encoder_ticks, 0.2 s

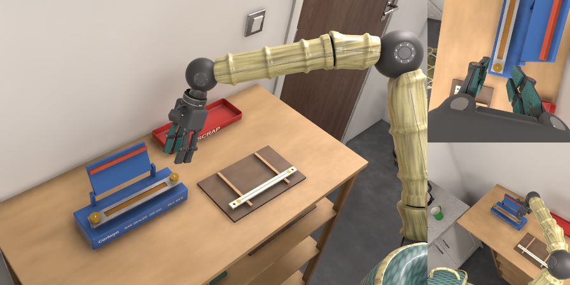R joints 148 22 35 93 -17 -61 138, 759 -70 178, 2 36 -93, 93 -34 -12, 46. Torso joints 463. Base. Camera 249 664 1054, 35 -64 -68, -83 -55 9
3728,2301,2441,3101,1854,1354,3620,46,463,0,0,2048

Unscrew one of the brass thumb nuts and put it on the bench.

3747,2184,2395,3061,1822,1298,3675,46,463,0,0,2048
